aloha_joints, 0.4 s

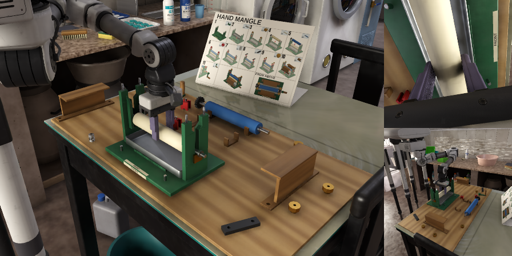R joints -58 98 101 141 93 77 7, 537 -57 98, 0 0 -100, -100 -1 0, 39. Torso joints 661. Base. Camera -7 -757 609, 59 64 -49, 73 -68 0
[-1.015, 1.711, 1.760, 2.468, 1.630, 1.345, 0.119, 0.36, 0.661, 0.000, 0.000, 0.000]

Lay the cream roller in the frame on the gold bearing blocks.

[-1.013, 1.708, 1.774, 2.474, 1.641, 1.344, 0.119, 0.01, 0.661, 0.000, 0.000, 0.000]
